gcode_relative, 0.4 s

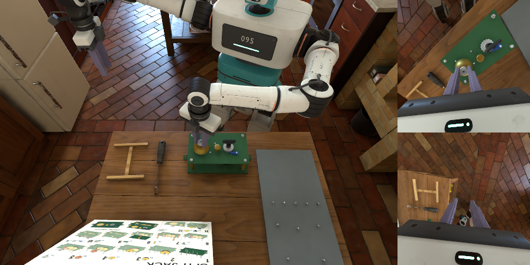R 450 -441 279, 0 0 -100, -88 -48 0, 40. L 490 -6 134, 0 0 -100, 8 100 0, 23. Base. Camera 844 210 812, -47 -30 -83, -49 87 -3

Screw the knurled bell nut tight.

T2 G91 G1 X0.1 Y-0.1 Z-0.3 A0.0 B0.0 C-29.7 S33.3
